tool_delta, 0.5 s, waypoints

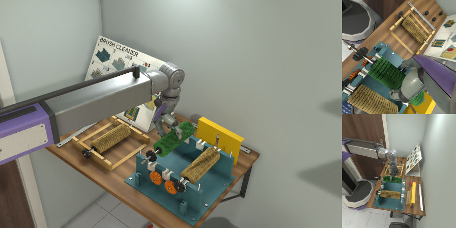R 41 790 947, 47 80 -37, -63 60 49, 49, tips 15 14 122, 24 78 123, 7 78 123, -8 29 64, -17 31 56. Base. Camera 955, 3 59 81, 100 -5 0

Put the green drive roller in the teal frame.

R495480556507500500485t501513498i499494499m499491498r500500499l501500501 B500500500
